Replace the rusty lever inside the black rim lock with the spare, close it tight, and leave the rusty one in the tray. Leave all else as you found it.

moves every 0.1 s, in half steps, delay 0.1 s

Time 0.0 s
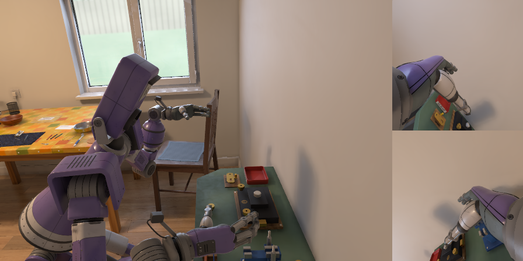C523 R514612389544509590590494457096t515488623i521606624m504606625r487607622e423668369 L496603550560502420420504440096t515512623i521394624m504394625r487393622e423675565

hold
R500496500 L500496500
R500488500e491484493 L500488500e487486508
R498478500e486470490 L498478500e477474510
R498468500e484460490 L498470500e475464510
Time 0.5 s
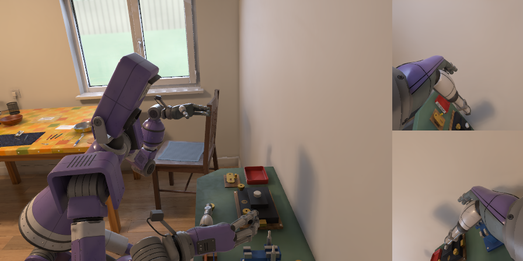C523 R514610389544509590590494457096t515488623i521606624m504606625r487607622e423667368 L496601550560502420420504440096t515512623i521394624m504394625r487393622e422673566

R500462500e486454490 L498462500e480458512
R500452500e490446488 L500452500e484448515
R500446500e491442485 L500446500e487442518
R500446500500500498500e494444487 L500446500500500498500e490444516
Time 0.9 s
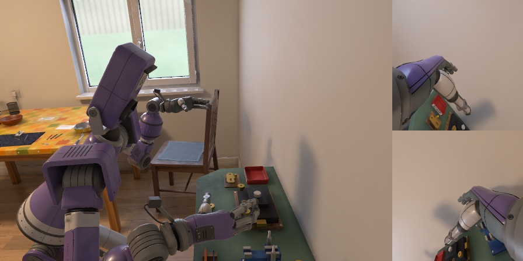C523 R513601389544509590590494457096t515488623i521606624m504606625r487607622e420657366 L495592550560502420420504440096t515512623i521394624m504394625r487393622e418664569

R500454500e495452493 L500454500e491454510
R500460500e495458497 L500460500e492458503
R500458500e495454497 L500458500e492456503
R500458500e495454495 L500458500e495456505
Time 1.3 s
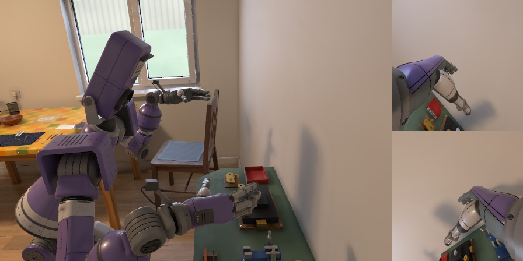C523 R513591389544509590590493457096t515488623i521606624m504606625r487607622e419646364 L495582550560502420420504440096t515512623i521394624m504394625r487393622e416653572

R500458500e495456497 L500460500e495456505
R500458500e497456496 L500458500e495456505
R500458500e495456497 L500458500e494456503
R500456498e495454497 L500456500e496454503
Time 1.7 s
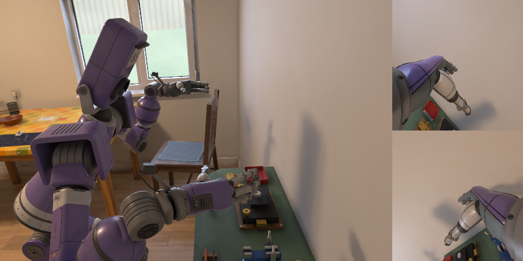C523 R513582389544509590590493457096t515488623i521606624m504606625r487607622e419636363 L495573550560501420420504440096t515512623i521394624m504394625r487393622e415644573

R500456498e495452497 L500454500e496454503
R500452500e495450497 L498452500e494452503
R500454502e493450497 L498454500e492454501
R498456500e494452499 L500456500e492454499
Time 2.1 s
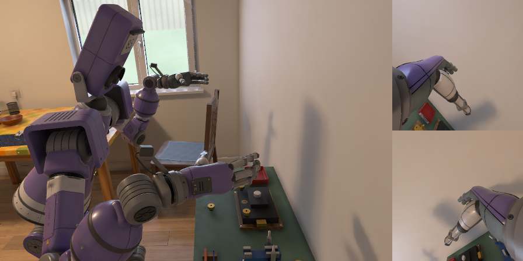C523 R513572389544509590590493457096t515488623i521606624m504606625r487607622e418626362 L495563550560501420420504440096t515512623i521394624m504394625r487393622e415634573

R498456498e494452499 L500458500e494454499
R500454500e494450499 L500456500e494454499
R500456500e491450497 L500456500e492454499
R500458500e492450499 L500456500e489452498
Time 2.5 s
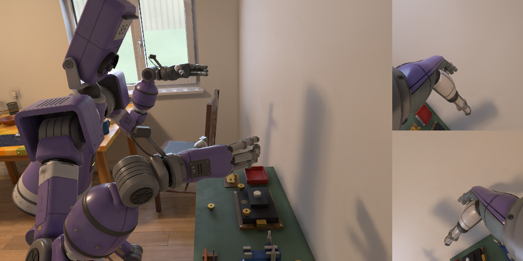C523 R513562389544509590590493457096t515488623i521606624m504606625r487607622e417615361 L495554550560501420420504440096t515512623i521394624m504394625r487393622e413624573

R500460500e490450500 L500460500e487454496
R502468500e488452500 L500466500e487458492
R502478500e484456503 L502476500e482464487
R502488502500500502500e486468500 L504486499e485474492
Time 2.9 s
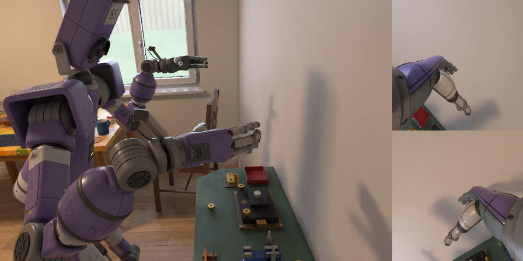C523 R513555389544509590590493457096t515488623i521606624m504606625r487607622e415605361 L495545550560501420420504440096t515512623i521394624m504394625r487393622e411614573

R502498500e491482497 L504498501500500502500e490486500
R502506500 L502506502
R500496500
L498496498
